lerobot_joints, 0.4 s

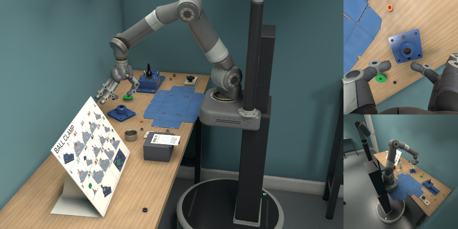R joints -40 26 -42 107 2 62 -69, 575 50 98, 4 -3 -100, 73 69 1, 47, tips 0 -36 160, 30 122 159, 0 35 163, -30 125 157. Torso joints 667. Base. Camera -110 1823 953, 21 -87 -45, -97 -23 -1
{"j1.pos": -40.5, "j2.pos": 25.5, "j3.pos": -41.6, "j4.pos": 107.0, "j5.pos": 2.1, "j6.pos": 61.8, "j7.pos": -69.4, "grip.pos": 31, "thumb_x.pos": 0.0, "thumb_y.pos": -35.7, "thumb_z.pos": 159.9, "index_x.pos": 30.3, "index_y.pos": 122.3, "index_z.pos": 159.1, "middle_x.pos": 0.0, "middle_y.pos": 34.8, "middle_z.pos": 162.6, "ring_x.pos": -30.3, "ring_y.pos": 124.9, "ring_z.pos": 156.7, "t1.pos": 666.7, "forward.pos": 0.0, "left.pos": 0.0, "turn_left.pos": 0.0}

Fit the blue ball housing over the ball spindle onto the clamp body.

{"j1.pos": -41.8, "j2.pos": 25.6, "j3.pos": -38.4, "j4.pos": 108.7, "j5.pos": 2.6, "j6.pos": 56.4, "j7.pos": -72.7, "grip.pos": 34, "thumb_x.pos": 0.0, "thumb_y.pos": -38.5, "thumb_z.pos": 160.4, "index_x.pos": 30.3, "index_y.pos": 125.5, "index_z.pos": 156.0, "middle_x.pos": 0.0, "middle_y.pos": 36.5, "middle_z.pos": 163.0, "ring_x.pos": -30.3, "ring_y.pos": 124.2, "ring_z.pos": 156.5, "t1.pos": 666.7, "forward.pos": 0.0, "left.pos": 0.0, "turn_left.pos": 0.0}
